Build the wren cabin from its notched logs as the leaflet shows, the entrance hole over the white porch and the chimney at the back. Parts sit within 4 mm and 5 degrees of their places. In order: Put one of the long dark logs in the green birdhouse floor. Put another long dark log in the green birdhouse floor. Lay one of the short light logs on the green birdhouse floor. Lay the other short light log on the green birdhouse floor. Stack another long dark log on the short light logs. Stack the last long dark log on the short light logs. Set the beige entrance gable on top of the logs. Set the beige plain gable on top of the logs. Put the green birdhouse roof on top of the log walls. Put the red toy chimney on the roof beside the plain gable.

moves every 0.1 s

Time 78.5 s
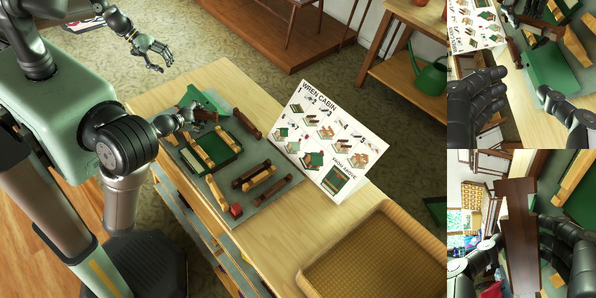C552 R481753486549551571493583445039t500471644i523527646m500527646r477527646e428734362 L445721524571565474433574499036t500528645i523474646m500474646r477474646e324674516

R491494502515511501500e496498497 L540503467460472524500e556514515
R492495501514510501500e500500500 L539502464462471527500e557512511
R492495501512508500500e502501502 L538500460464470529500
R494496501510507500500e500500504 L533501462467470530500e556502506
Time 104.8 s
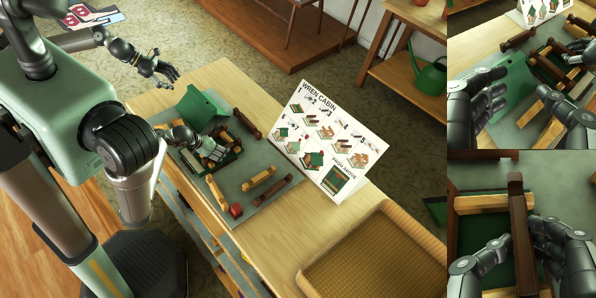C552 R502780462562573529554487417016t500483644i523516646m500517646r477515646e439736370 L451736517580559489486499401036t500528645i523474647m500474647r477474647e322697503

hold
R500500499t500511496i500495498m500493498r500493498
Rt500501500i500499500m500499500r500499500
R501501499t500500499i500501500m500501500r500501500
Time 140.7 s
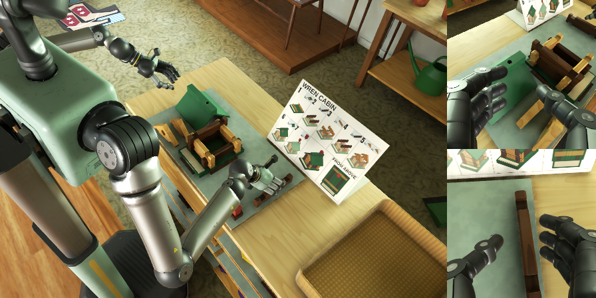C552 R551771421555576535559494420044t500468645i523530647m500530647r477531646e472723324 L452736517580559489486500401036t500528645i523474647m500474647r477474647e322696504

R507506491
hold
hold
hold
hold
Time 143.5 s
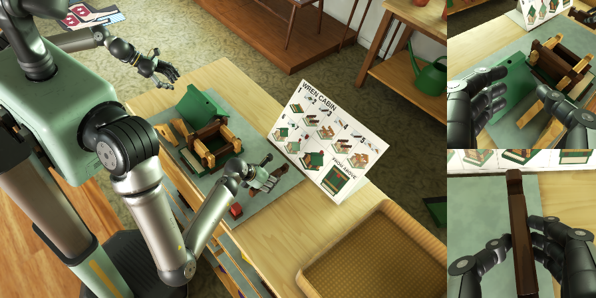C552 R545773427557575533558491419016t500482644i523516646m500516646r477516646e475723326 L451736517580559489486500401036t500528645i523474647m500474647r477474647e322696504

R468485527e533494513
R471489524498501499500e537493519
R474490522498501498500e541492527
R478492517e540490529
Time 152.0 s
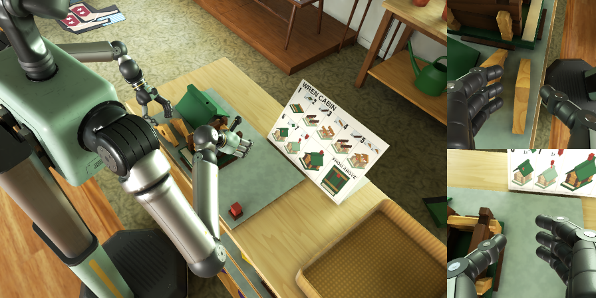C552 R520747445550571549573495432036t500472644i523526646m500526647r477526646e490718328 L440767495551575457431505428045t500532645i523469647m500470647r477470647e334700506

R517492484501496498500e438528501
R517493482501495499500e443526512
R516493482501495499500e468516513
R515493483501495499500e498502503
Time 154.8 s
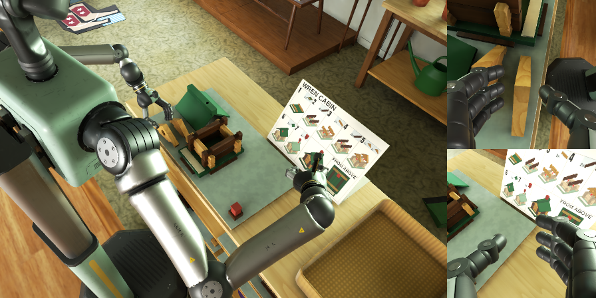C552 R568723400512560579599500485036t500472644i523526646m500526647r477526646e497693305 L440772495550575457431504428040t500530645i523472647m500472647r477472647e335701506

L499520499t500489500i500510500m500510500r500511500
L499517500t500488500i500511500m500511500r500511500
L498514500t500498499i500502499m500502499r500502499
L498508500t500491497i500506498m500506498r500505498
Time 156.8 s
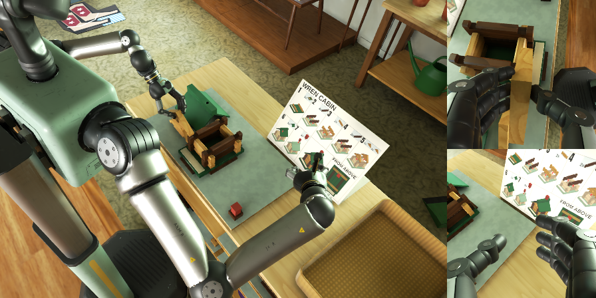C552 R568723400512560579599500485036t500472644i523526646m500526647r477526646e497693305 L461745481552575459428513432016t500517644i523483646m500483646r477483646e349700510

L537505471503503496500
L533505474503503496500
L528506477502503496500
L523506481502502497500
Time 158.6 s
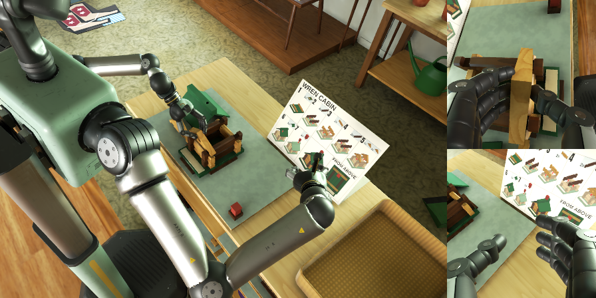C552 R568723400512559579599500485036t500472644i523526646m500526647r477526646e497693305 L480755466557573462427524436016t500517644i523483646m500483646r477483646e366711502

hold
L499499500
hold
L499500500
L499501500
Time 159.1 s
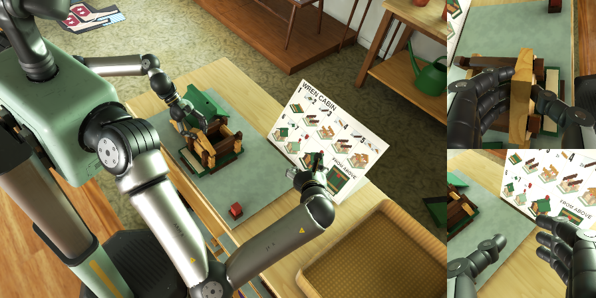C552 R568723400512560579599500485036t500472644i523526646m500526647r477526646e497693305 L480755466557573462427524436016t500517644i523483646m500483646r477483646e366711502

L498502500499500499500
L498503500
L497502499
L496500498
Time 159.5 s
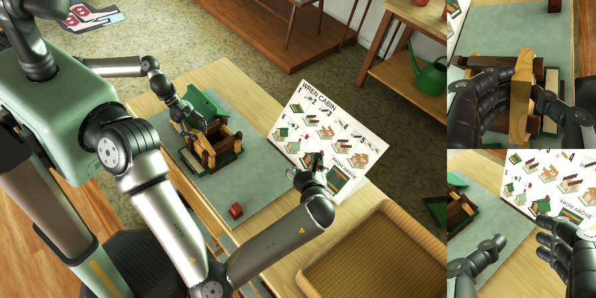C552 R568723400512560579599500485036t500472644i523526646m500526647r477526646e497693305 L480756466558572461427524436016t500517644i523483646m500483646r477483646e365711502

L497500499499500502500
L500500501497500505500
L502501502495500507500
L503501503494500508500
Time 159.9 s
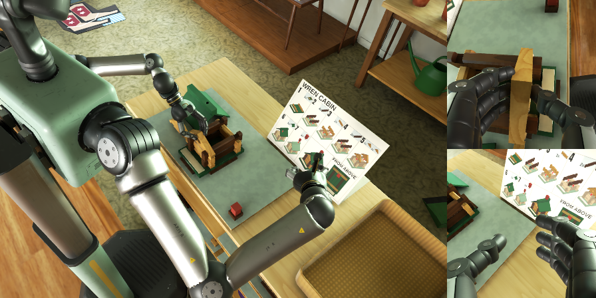C552 R568724400512560579599500485036t500472644i523526646m500526647r477526646e497693305 L480757466552574457426514435016t500517644i523483646m500483646r477483646e369710502

L502501503495500507500
L500501502497501505500t500481492i500510497
L499502501498501503500
hold
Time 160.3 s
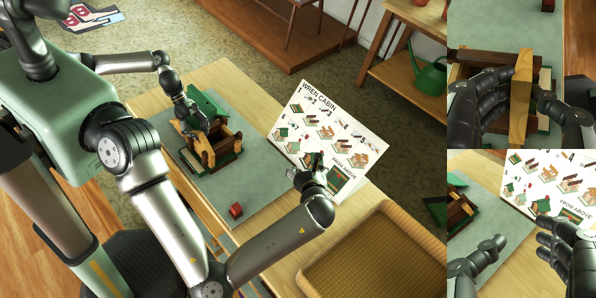C552 R568724400512560579599500485036t500472644i523526646m500526647r477526646e497693305 L481758467547575453424506435016t500517644i523483646m500483646r477483646e374708503

hold
hold
Lt500490496i500505499m500507498r500506498
L499500499t500499500i500501500m500500501r500501500
Lt500501500i500499500m500499500r500499500
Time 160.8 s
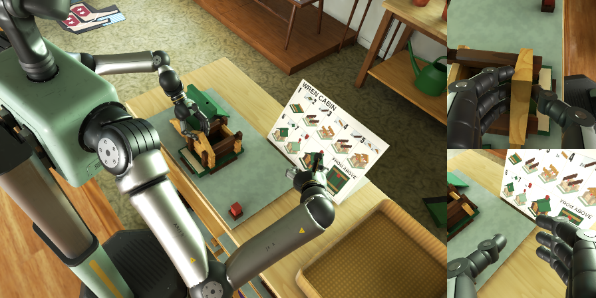C552 R568724400512560579599500485036t500472644i523526646m500526647r477526646e497693305 L481758466547575453424506435019t500519644i523482647m500482647r477483646e374708503

L499501500
L498500500t500500499i500499499m500499499r500499499
L498498500t500501500i500499500r500499500
L498496500t500505500i500495500m500495500r500495500
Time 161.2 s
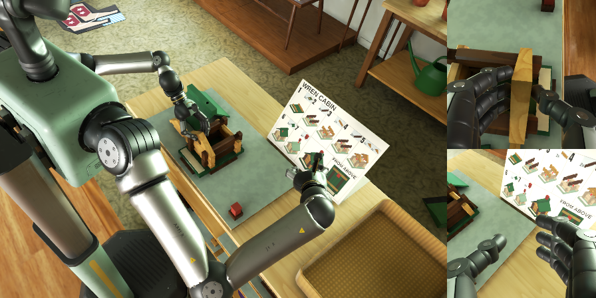C552 R568724400512560579599500485036t500472644i523526646m500526647r477526646e497693305 L481758467547575453424506435021t500520644i523481646m500481646r477481646e374709503

L499493500t500511500i500491500m500491500r500491500
L499487500500501500500t500512500i500490500m500489500r500489500
L498481502t500508500
L492483511499500500500i500496500
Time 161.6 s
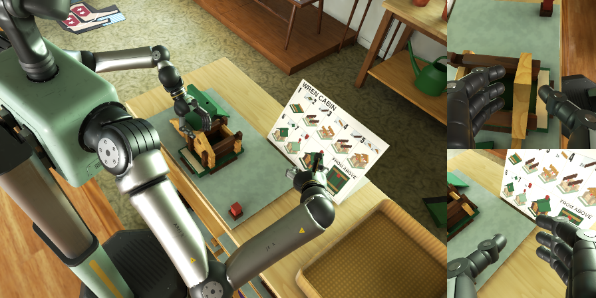C552 R568724400512560579599500485036t500472644i523526646m500526647r477526646e497693305 L481753467546575453424506435042t500530644i523472647m500471646r477471646e375707504

L484489521
L477500530498501499500i500499500
L474510535498501499500
L473515536498500499500e476493508
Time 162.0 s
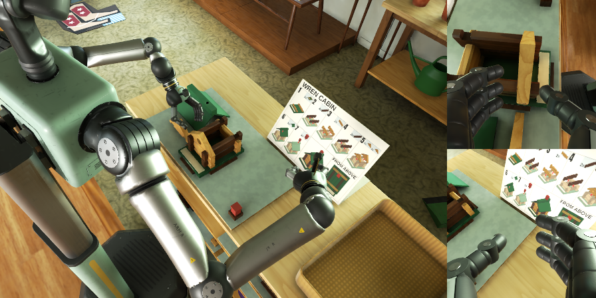C552 R568723400512559579599500485036t500472644i523526646m500526647r477526646e497693305 L472753479547574451424506436044t500531644i523470647m500469646r477469646e366704508

L474516535498501499500e479491508
L476516533498501500500e483487510
L477516531498500500500e486487510
L480514528
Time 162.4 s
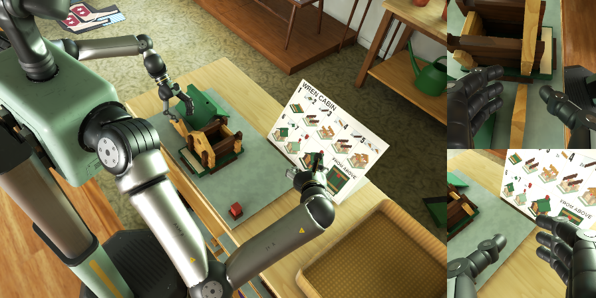C552 R568724400512559579599500485036t500472644i523526646m500526647r477526646e497693305 L462760493547572449423504436044t500532644i523470647m500469646r477469646e358700512

L483513522499501500500
L487512516499501500500
L490511511
L494507506
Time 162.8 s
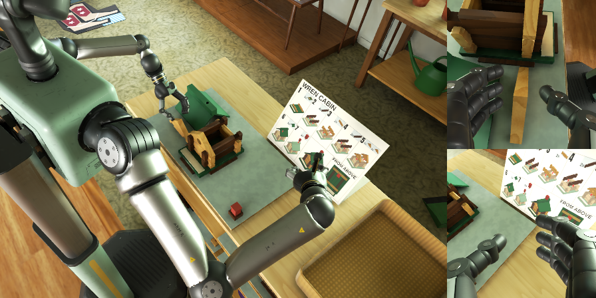C552 R568723400512560579599500485036t500472644i523526646m500526647r477526646e497693305 L457765501547571447423504436044t500532644i523470647m500469646r477469646e356699512

hold
hold
hold
L500510500t500498500i500503500m500503500r500503500
L500521500500499499500t500494500i500507500m500506500r500506500
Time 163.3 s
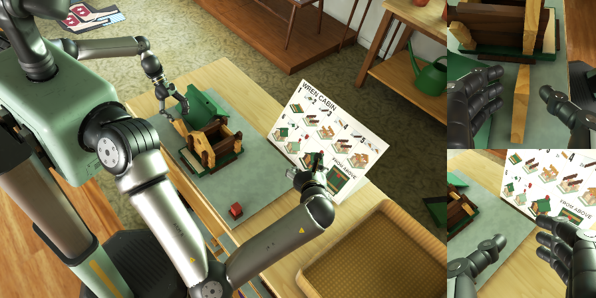C552 R568723400512559579599500485036t500472644i523526646m500526647r477526646e497693305 L457769501547571447423504436043t500531644i523471647m500471646r477471646e357699512

L499526500t500491500i500510500m500510500r500509500
L498526500t500489500i500511500m500511500r500511500
L499522500500500500500t500489501i500510500m500511500r500511500
L499516499t500494501i500505500m500505500r500504500
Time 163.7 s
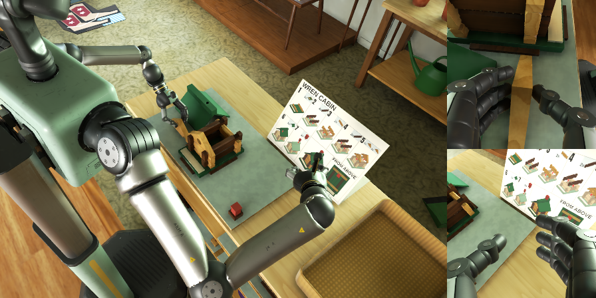C552 R568723400512560579599500485036t500472644i523526646m500526647r477526646e497693305 L457779501548570447423504436020t500520645i523483647m500482647r477482646e359703510

L498509500t500496500i500504500m500504500r500504500
L498503500t500496498i500502499m500502499r500502499
Lt500487495i500507498m500506498r500506498
Lt500480490i500511495m500510496r500510496
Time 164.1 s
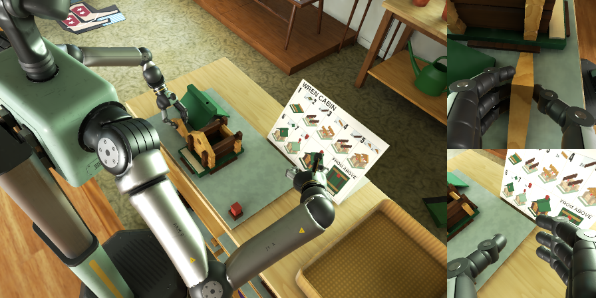C552 R568724400512560579599500485036t500472644i523526646m500526647r477526646e497693305 L457781501548570447423504436018t500519645i523484647m500483646r477483646e360703509

L499498499t500478490i500512496m500511496r500511496
L499488500t500478490i500513495m500512496r500512496
L499477500
L499466501
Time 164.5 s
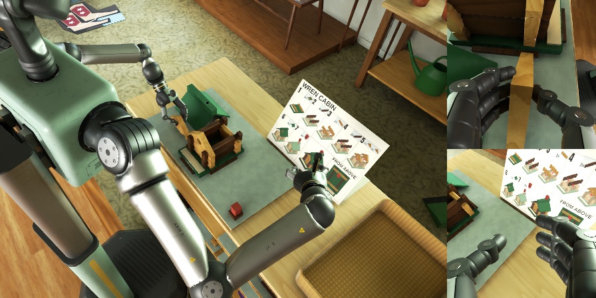C552 R568724400512560579599500485036t500472644i523526646m500526647r477526646e497693305 L457776501548571448423504436016t500518644i523484646m500484646r477484646e358702510

L499458501
L500451500
L501448500e494478514
L505447499500500499500e498474516
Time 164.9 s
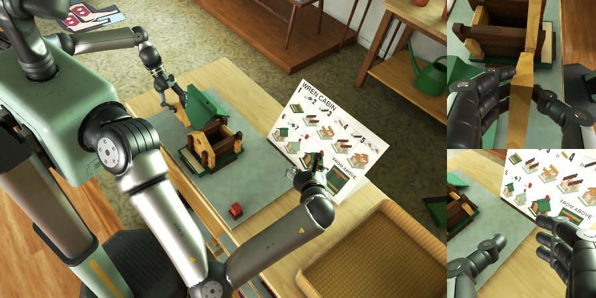C552 R568724400512559579599500485036t500472644i523526646m500526647r477526646e497693305 L458753502548571448424505436016t500518644i523484646m500484646r477484646e354695514

L510449497e503474514
L521458492500500498500e514479511
L532468489501500497500e525488506
L541487485502500496500e533501499
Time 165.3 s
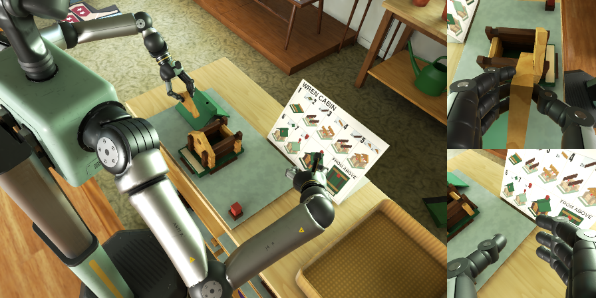C552 R568723400512560579599500485036t500472644i523526646m500526647r477526646e497693305 L469737498550570449424508436016t500518644i523484646m500484646r477484646e359687519

L546504484503500496500e538507494
L547515483503499496500e539510491
L546515484503499496500
L544516484503499496500
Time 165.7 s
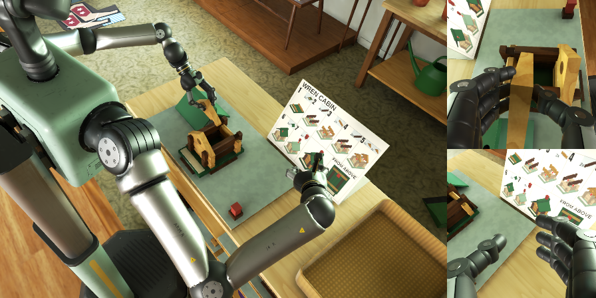C552 R568724400512560579599500485036t500472644i523526646m500526647r477526646e497693305 L490743491554569452425514436016t500518644i523484646m500484646r477484646e376690516

L541515486503499496500
L536514487503499496500
L530513490502499497500
L521513492502499497500
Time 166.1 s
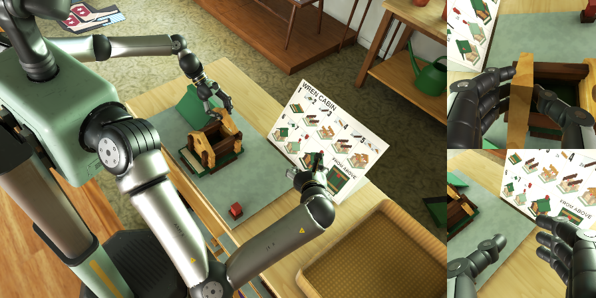C552 R568724400512560579599500485036t500472644i523526646m500526647r477526646e497693305 L506750487557568455426519436016t500518644i523484646m500484646r477484646e390693510

L514511494
L506507497
hold
hold
hold
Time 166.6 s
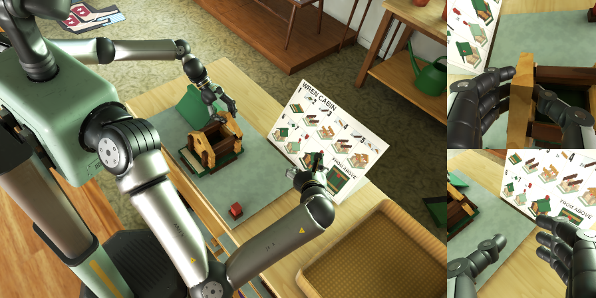C552 R568723400512560579599500485036t500472644i523526646m500526647r477526646e497693305 L508753486558568456426521436016t500518644i523484646m500484646r477484646e393694507

hold
hold
L498499497501499499500
L497500495
L496505496500499499500
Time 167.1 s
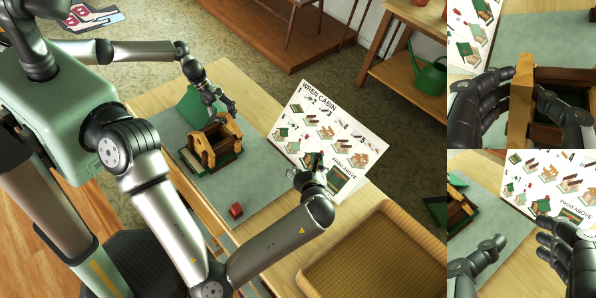C552 R568724400512560579599500485036t500472644i523526646m500526647r477526646e497693305 L508753484559568457427522435016t500518644i523484646m500484646r477484646e392695507

L497510498
L498509500
hold
hold
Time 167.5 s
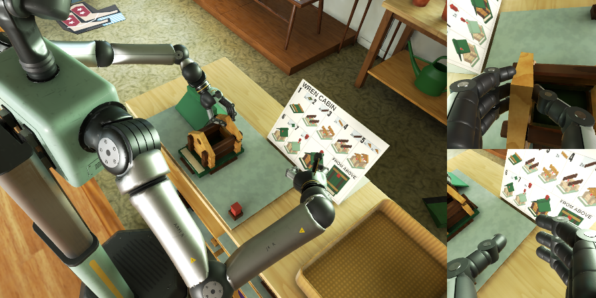C552 R568724400512560579599500485036t500472644i523526646m500526647r477526646e497693305 L508756484560568457428522435016t500518644i523484646m500484646r477484646e391697506

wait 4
L498498500
hold
hold
hold
L498500500
L498502500
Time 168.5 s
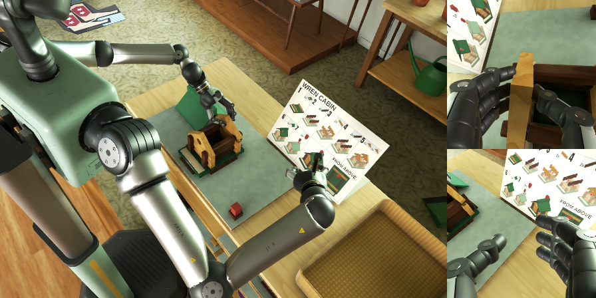C552 R568724400512560579599500485036t500472644i523526646m500526647r477526646e497693305 L508756484560568457428522435016t500518644i523484646m500484646r477484646e391697506

L498503500
L499502499
L498501499
L496500498
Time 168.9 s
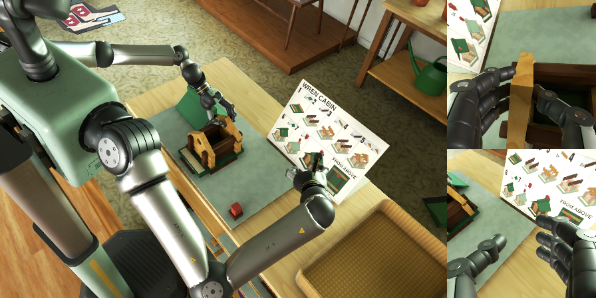C552 R568724400512560579599500485036t500472644i523526646m500526647r477526646e497693305 L508757484560567457428522435016t500518644i523484646m500484646r477484646e391697506

L496500499499500502500
L499500500497500505500
L501500502495500507500
R499499500 L502501503494500508500
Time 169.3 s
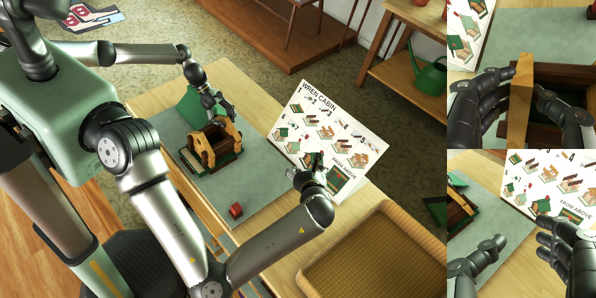C552 R568723400512560579599500485036t500472644i523526646m500526647r477526646e497693305 L507758484557569455427517434016t500518644i523484646m500484646r477484646e395695505

L502502502495500507500
L500502502497500505500
L499501501499500503500
hold
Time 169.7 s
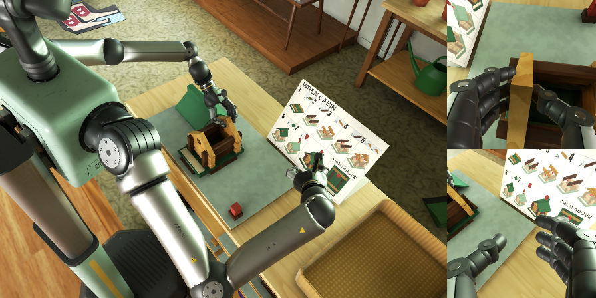C552 R568724400512560579599500485036t500472644i523526646m500526647r477526646e497693305 L509759485550571450426505433016t500518644i523484646m500484646r477484646e402692504

L498498500
hold
hold
hold
L499500499t500487495i500508498m500507498r500507498
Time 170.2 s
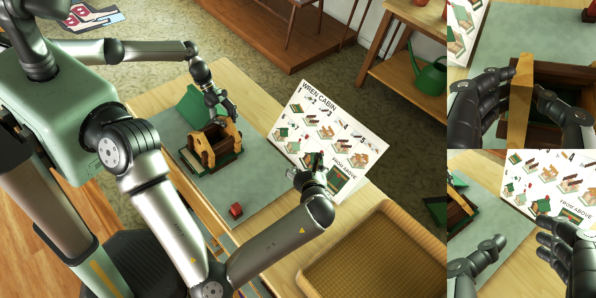C552 R568724400512560579599500485036t500472644i523526646m500526647r477526646e497693305 L508759485550571450426505433016t500518644i523484646m500484646r477484646e402692504

L499501499t500498500i500501500m500501500r500501500
L498501499t500501500i500499500m500499500r500499500
hold
Lt500500499i500499499m500499499r500499499
Lt500501500m500499500r500499500
